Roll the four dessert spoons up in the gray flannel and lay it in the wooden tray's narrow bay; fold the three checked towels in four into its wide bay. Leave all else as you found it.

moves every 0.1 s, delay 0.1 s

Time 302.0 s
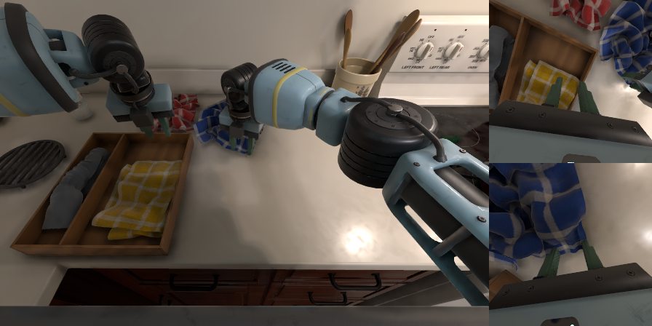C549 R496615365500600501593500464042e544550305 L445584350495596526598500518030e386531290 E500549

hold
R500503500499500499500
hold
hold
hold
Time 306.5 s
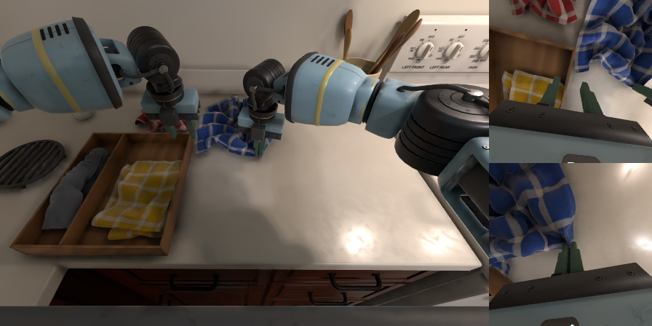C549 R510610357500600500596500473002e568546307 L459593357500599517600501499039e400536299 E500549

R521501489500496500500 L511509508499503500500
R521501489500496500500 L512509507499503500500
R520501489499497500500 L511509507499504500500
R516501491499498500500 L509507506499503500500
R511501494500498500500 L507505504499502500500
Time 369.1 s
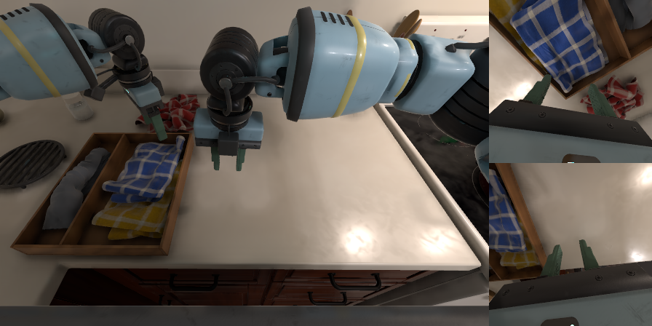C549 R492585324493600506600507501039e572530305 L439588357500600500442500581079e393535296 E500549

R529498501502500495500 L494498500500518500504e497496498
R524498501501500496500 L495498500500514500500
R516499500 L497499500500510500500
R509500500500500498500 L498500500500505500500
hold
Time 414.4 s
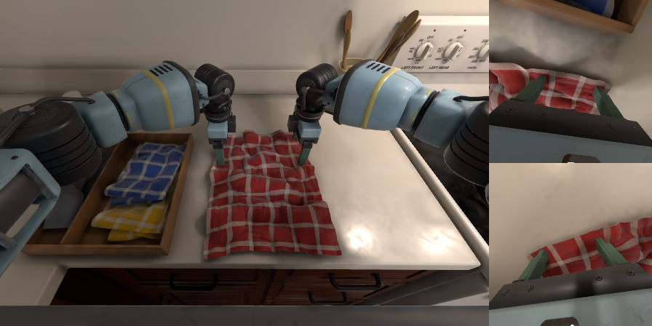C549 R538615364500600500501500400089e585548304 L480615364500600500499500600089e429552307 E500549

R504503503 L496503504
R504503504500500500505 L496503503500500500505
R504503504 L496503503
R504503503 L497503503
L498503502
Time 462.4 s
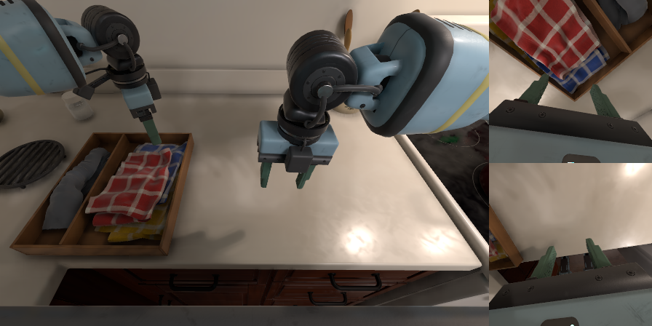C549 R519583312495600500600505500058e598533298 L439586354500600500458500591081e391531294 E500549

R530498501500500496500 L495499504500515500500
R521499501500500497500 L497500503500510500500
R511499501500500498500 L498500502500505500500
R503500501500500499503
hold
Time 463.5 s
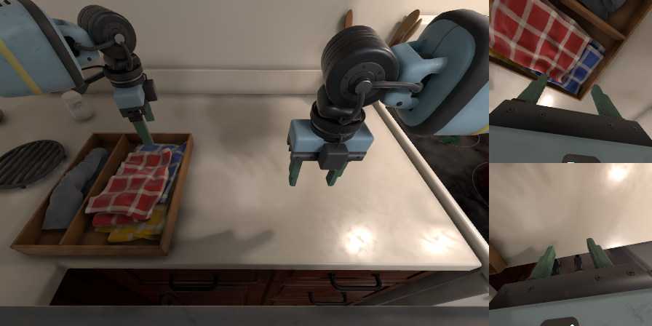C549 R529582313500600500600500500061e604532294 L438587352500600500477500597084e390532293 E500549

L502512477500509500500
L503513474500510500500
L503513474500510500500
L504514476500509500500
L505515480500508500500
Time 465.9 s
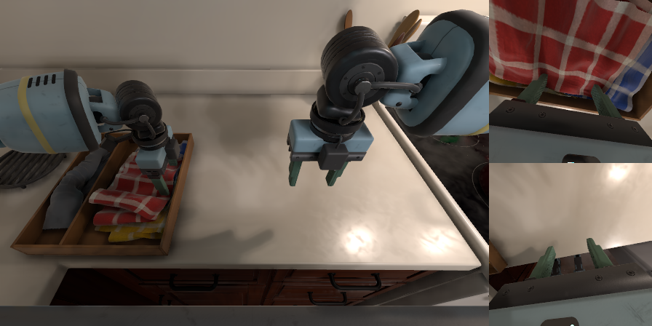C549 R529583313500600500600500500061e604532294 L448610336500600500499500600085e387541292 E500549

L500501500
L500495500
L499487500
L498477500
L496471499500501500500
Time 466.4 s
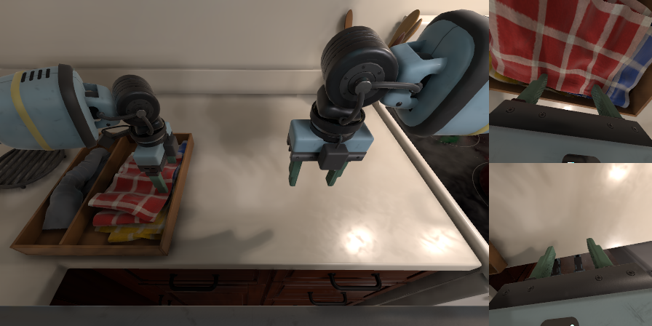C549 R529583313500600500600500500061e604532294 L448605335499600500499500600084e386539291 E500549

L490475495
L483485490
L476492487
L472496485
L471498484
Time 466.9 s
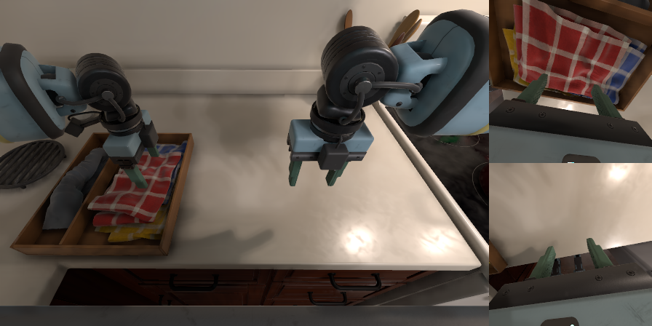C549 R529583313500600500600500500061e604532294 L439597331500600500500500600084e380536286 E500549

L471498483
L471498483
L471499484e480498474
L477505487
L483513490
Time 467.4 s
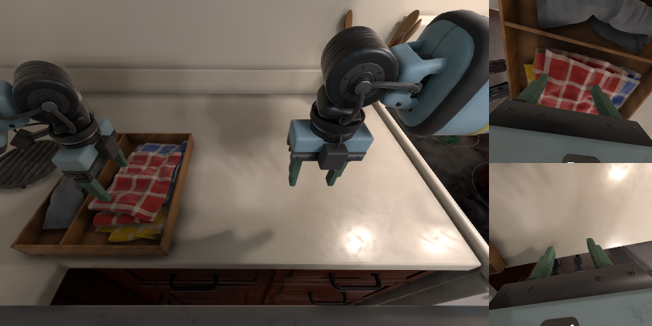C549 R529583313500600500600500500061e604532294 L423596322500600501500499600084e367537272 E500549

L490523494
L497529498
L500526499
L500519500
L500509500
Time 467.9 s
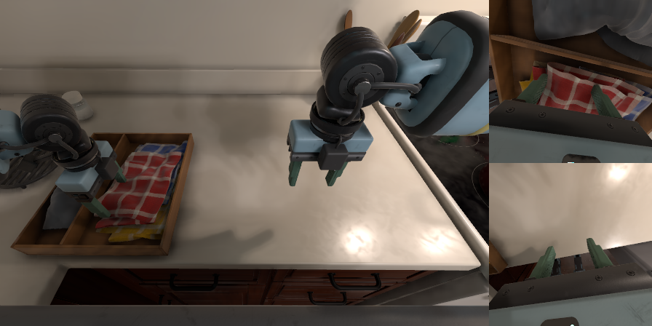C549 R529583313500600500600500500061e604532294 L420609319499600500500500600084e364542268 E500549

hold
hold
hold
R500500500 L500502500
L500503500
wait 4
L500503499
hold
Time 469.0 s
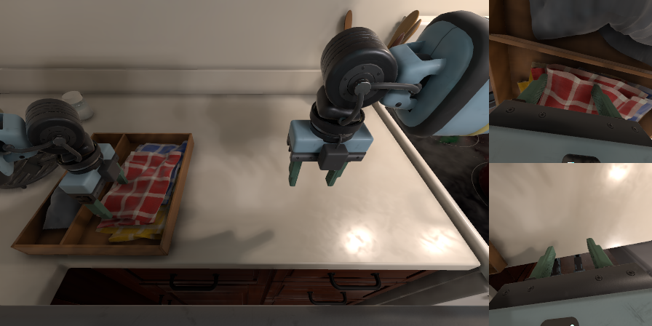C549 R529583313500600500600500500061e604532294 L420610320500600500500500600084e364542269 E500549

hold
L499503500
hold
L499502500
L499494500
L500484500
L501471501501500499500
L502462503501499499503
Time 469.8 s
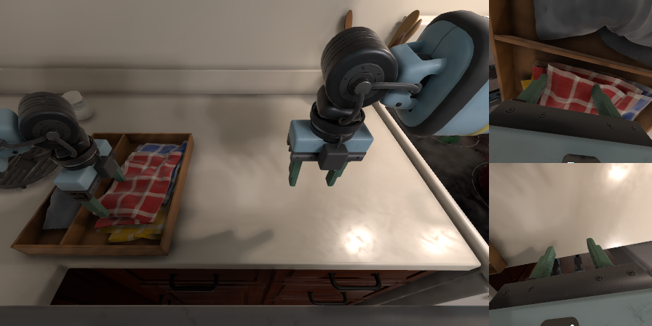C549 R529583313500600500600500500061e604532294 L420605319500600500500500600084e364541268 E500549

L509465509501496500500
L517471517500493500503
L522475524500491500500
L524477526500490500504
L526478526500490500500e526485527
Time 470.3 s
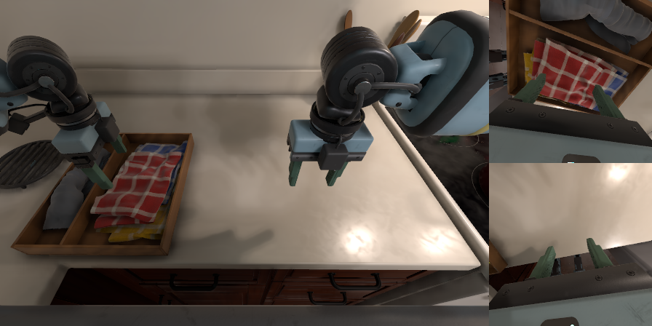C549 R529583313500600500600500500061e604532294 L428588328500600501488499599095e369535274 E500549

L526478526500490500504
L525478526500490500500
L525478526501490500500
L520484521501492500500
L514489514500494500500
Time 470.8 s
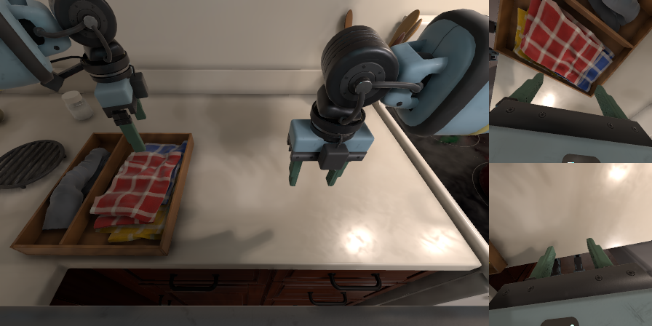C549 R529582313500600500600500500061e604532294 L442575343500600501468499595099e387527290 E500549

L507494507
hold
hold
R504498501499504500500 L497499498
R509496501498508501505 L495498496501501499503
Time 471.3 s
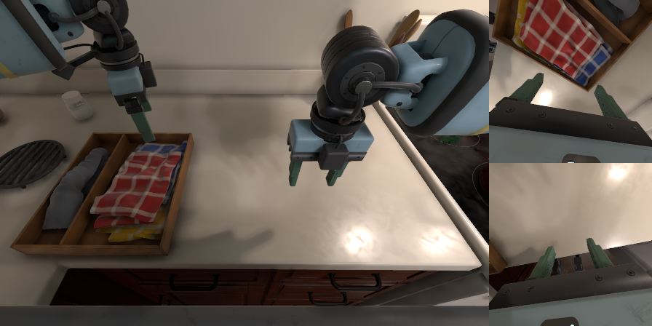C549 R530582313500600499600500498061e604532294 L444573344500600501466499594099e389526291 E500549

R513494502498512502500 L493497494501503497500
R516492502498515502504 L491496493500504497500
R518491503498516502500 L491495492500504497500
R518491503498517503505 L491495492501504497500
R518492503497517503500 L491495492501504497500
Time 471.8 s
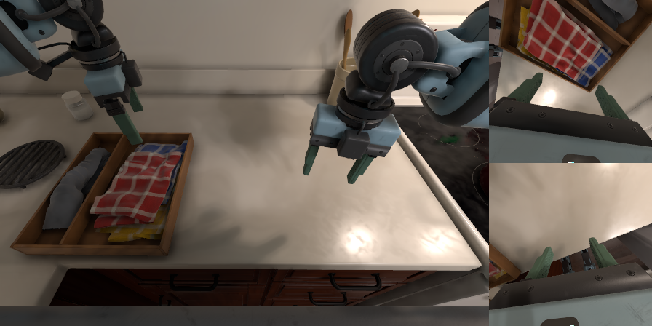C549 R538578314496600496596503473075e611532289 L440571341505600502471500596102e384526287 E500549

R517492503497516502504 L491495491500504497503
R517491503498517502500 L491495491500504497500
R517491503498517503504 L490495492500503497500
R518491503497517503500e513497486 L490495492500503496500
R518491504497516502504e513496486 L491495492500504496500
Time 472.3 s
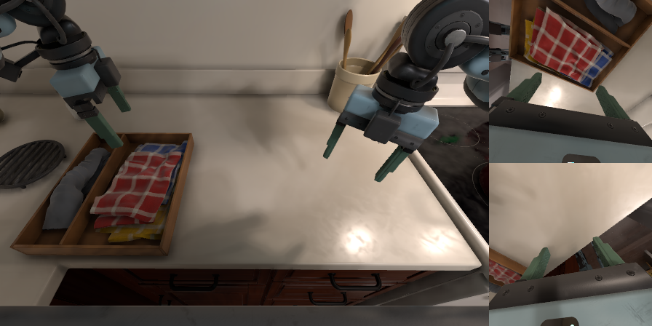C549 R549573316488599494580506440083e621532280 L434568336512599502479500598105e375528280 E500549

R517492504498516502500 L491496492500504497500
R517492503498517502504 L491496492501504497500e490498488
R518491503497517503500 L491494492501504497500e490497487
R518491504497517503504 L490495491500504497500e491501489
R518491504497517502500 L490495492500504497500
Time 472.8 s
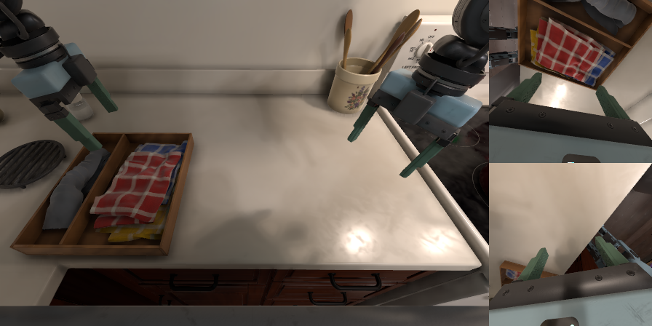C549 R558569318481598494559506420095e626531274 L429565332518598503486500599105e371528275 E500549

R517492504498516502504 L490496492500503497503
R518491504498516502500 L491495492500503497500
R518491503497516502505 L491495491501504497500
R518491504497517503500 L491494491501504497500
R517492504498517503504 L491495492500504497500
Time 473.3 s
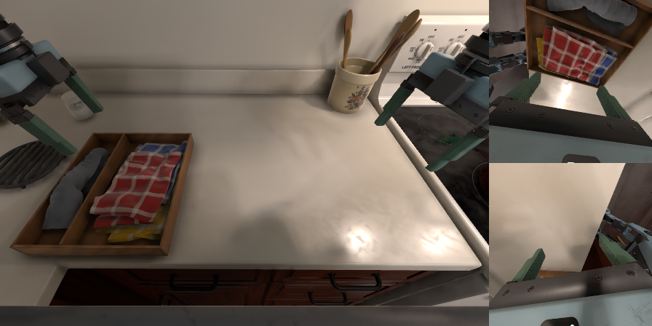C549 R569563320474597496527503404104e631531266 L423562326524597502494499600108e365530267 E500549

R518492504498517502500 L491495492500504496500
R518491504497516502500 L491495492500504497500
R514493503498513502500 L492496493500503498500
R510495503499509501500 L494497496500502498500
R505498502499505500500
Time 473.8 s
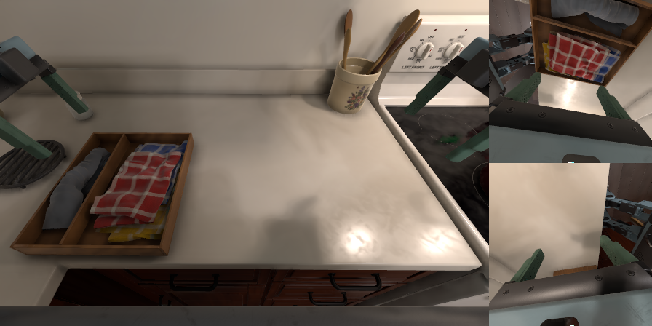C549 R577559322470595500501500400108e634532261 L419560323530595501500499600108e362531262 E500549

hold
R500500500500500500500
hold
L500500499 E500498
E500484
E500462
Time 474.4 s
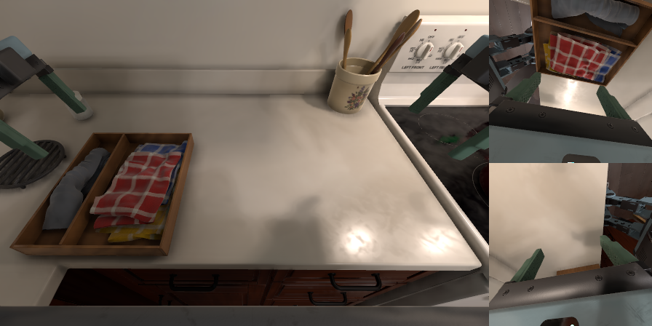C548 R577559322470595500499500400108e634532261 L419560322530595501500499600108e362531262 E500548

E500447
E500451
hold
hold
hold
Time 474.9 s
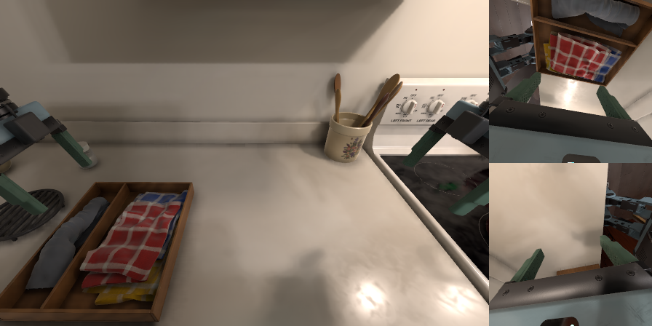C536 R577563319470595500499500400108e634536259 L419564320530595501500499600108e362535260 E500536

hold
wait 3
B498499500
B491497500
R500500499 B480494500
B470490499
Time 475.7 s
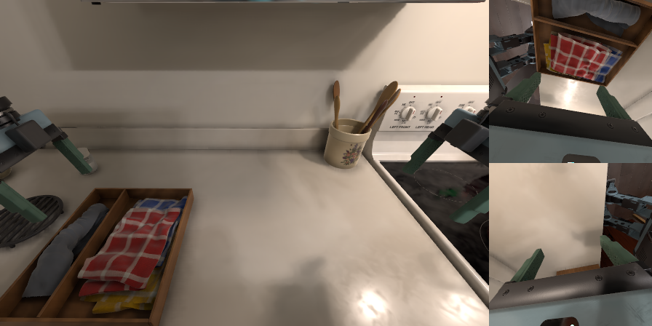C536 R577564319470595500499499400108e635536256 L419564320530595500500500600108e362535257 E500535

B461487499
B453485499
B447483499
B442482499
B439481499
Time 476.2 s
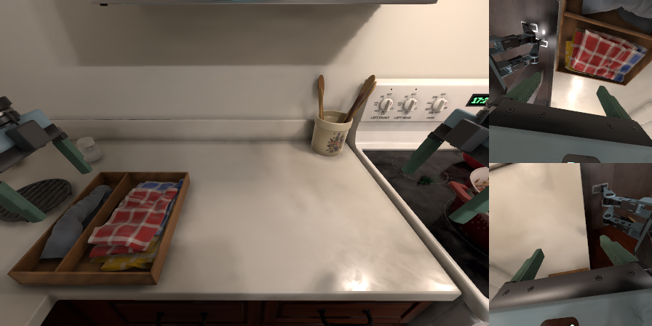C535 R577563319470595500499500400108e635536255 L419564320530595500500500600108e363536256 E500535

B438480499
B439480498
B441481498
B445482499
B449483499
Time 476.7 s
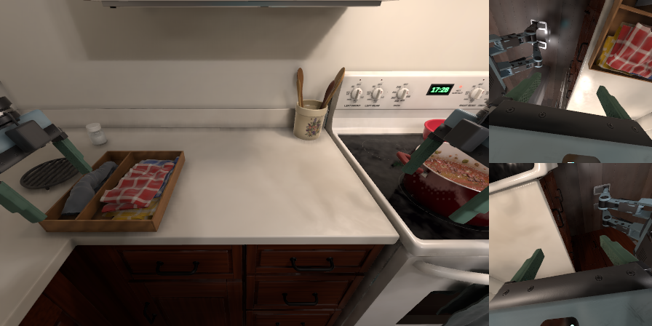C535 R577563319470595500499500400108e635536256 L419564320530595501500499600108e362536257 E500535

B456486499
B465489499
B475492500
B484495500
B493497500
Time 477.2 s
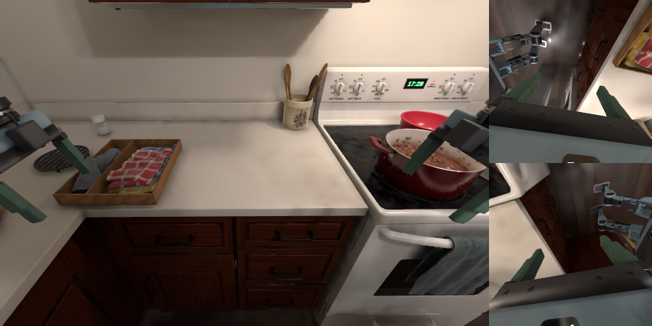C535 R577563319470595500499500400108e634536259 L419564320530595501500499600108e362536260 E500535

B494497500
B488495499
B477490499
B467485498
B458482498
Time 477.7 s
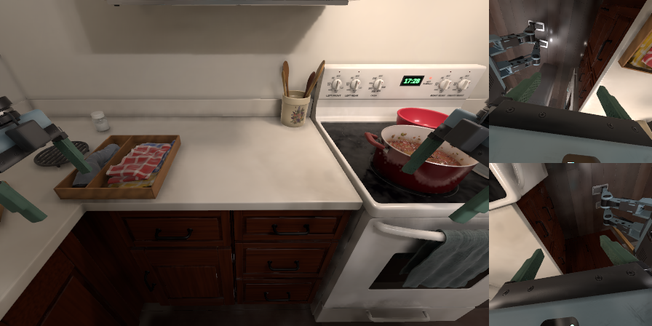C536 R577563319470595500499499400108e636536255 L419564320530595500500500600108e363535256 E500535

B451479497
B446477497
B443476497
B441474497
B441474497
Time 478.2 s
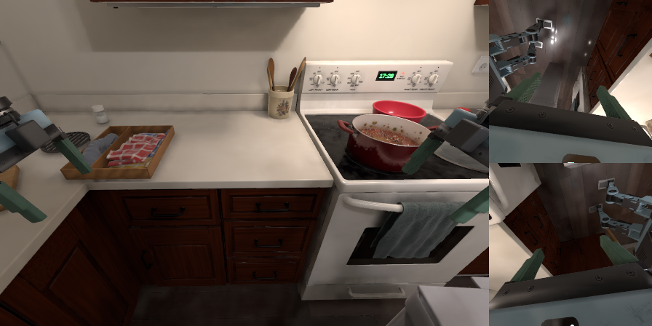C535 R577563319470595500499500400108e634536258 L419564320530595500500500600108e362536259 E500535

B441475497
B443476497
B448477498
B454480498
R500501502 B460483498
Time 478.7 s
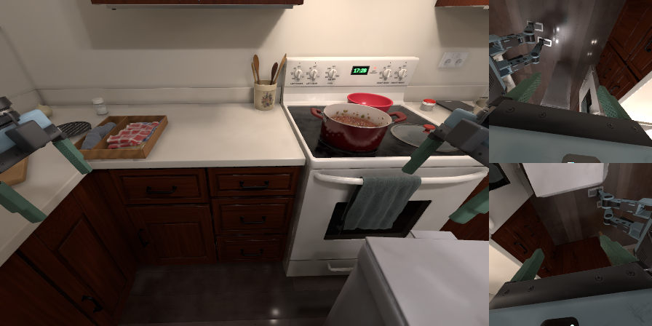C535 R577563319470595500499500400108e635536257 L419564320530595501500499600108e362536258 E500535

B467486498
B477490499
B486494499
B495497500
B500498500
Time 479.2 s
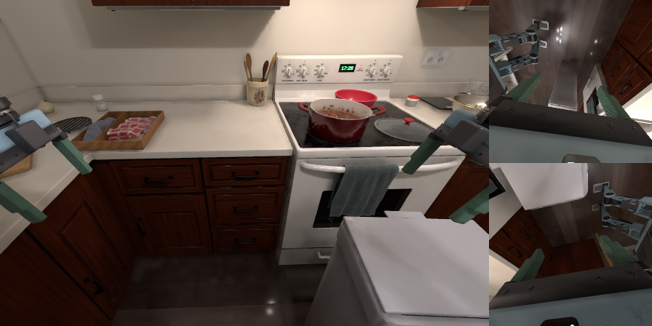C535 R577563319470595500499500400108e634536259 L419564320530595501500499600108e361536260 E500535

B501496500
B499493499
B498490499
B498488500
B499485500
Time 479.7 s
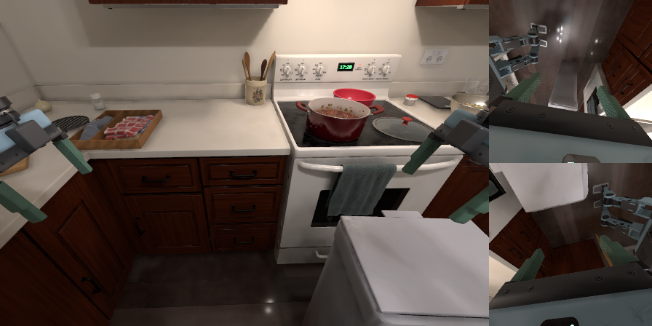C535 R577563319470595500499500400108e635536259 L419564320530595501500499600108e362536260 E500535

B499482499
B498480499
B498478499
B498476499
B498474499
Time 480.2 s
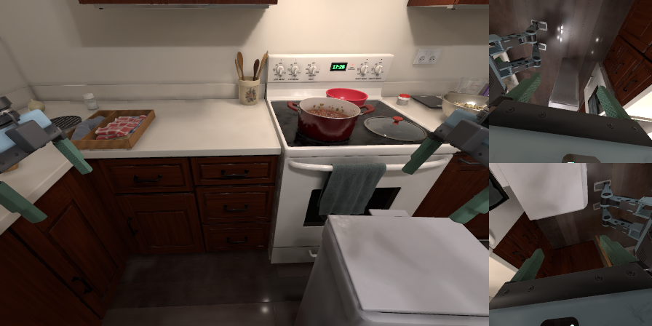C535 R577563319470595500499500400108e636536259 L419564320530595501500499600108e363536260 E500535

B498472499
B498470498
B497468498
B497466498
B497465499
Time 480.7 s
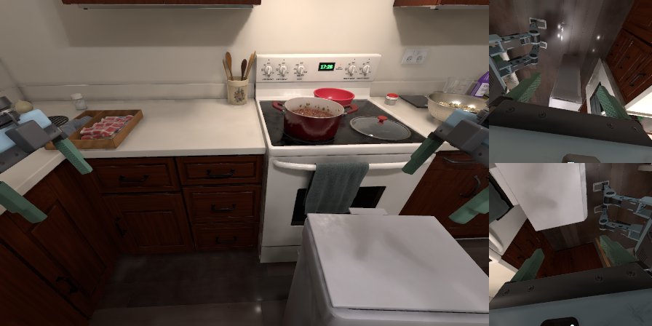C535 R577563319470595500499500400108e636536258 L419564320530595500500499600108e364536259 E500535

B498464499
B498463498
B497462498
B497462498
B497462498
